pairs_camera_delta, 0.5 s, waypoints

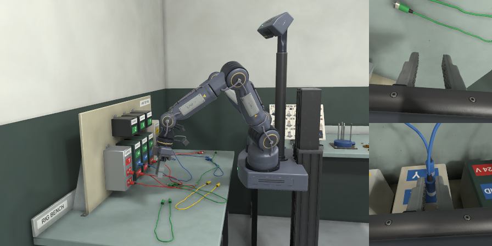R -137 142 1882, -33 92 22, -19 17 -97, 14. L -104 207 1268, -19 98 11, 23 16 -96, 34. Base. Camera 574, -2 -99 -16

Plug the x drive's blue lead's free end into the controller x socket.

R: position x=-17 y=-1 z=+4 rotation rx=+0.0 ry=+0.0 rz=+0.2 grip=-13 | L: position x=+1 y=+0 z=+0 | base forward=+0 left=+0 turn_left=+0.0
